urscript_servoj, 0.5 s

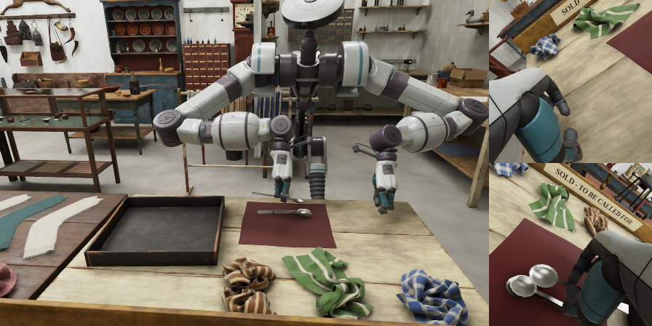R joints 81 47 -80 135 26 -94 87, 547 -92 868, -1 0 -100, 100 -9 -1, 0, tips 24 46 133, 27 68 135, 9 55 81. L joints 54 68 -56 137 24 -73 69, 529 243 834, 0 1 -100, -100 0 0, 13, tips 24 -35 134, 26 -82 135, 8 -54 93. Torso joints 458. Base. Camera 1575 -107 1402, -93 -11 -36, -11 99 -2
servoj([1.4183, 0.8232, -1.3969, 2.3641, 0.4545, -1.6486, 1.5223]) # right
rq_move(255) # right
set_thumb([0.024, 0.046, 0.133]) # right
set_index([0.027, 0.068, 0.135]) # right
set_middle([0.009, 0.055, 0.081]) # right
servoj([0.9462, 1.1787, -0.9727, 2.3922, 0.4233, -1.2786, 1.1992]) # left
rq_move(227) # left
set_thumb([0.024, -0.035, 0.134]) # left
set_index([0.026, -0.082, 0.135]) # left
set_middle([0.008, -0.054, 0.093]) # left
set_torso([0.458])
set_base([0.000, 0.000, 0.0000])

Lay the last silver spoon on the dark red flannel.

servoj([1.3898, 0.7951, -1.4260, 2.3569, 0.4026, -1.6562, 1.5468]) # right
rq_move(254) # right
set_thumb([0.025, 0.048, 0.132]) # right
set_index([0.028, 0.067, 0.134]) # right
set_index([0.026, -0.081, 0.135]) # left
set_middle([0.008, -0.054, 0.092]) # left
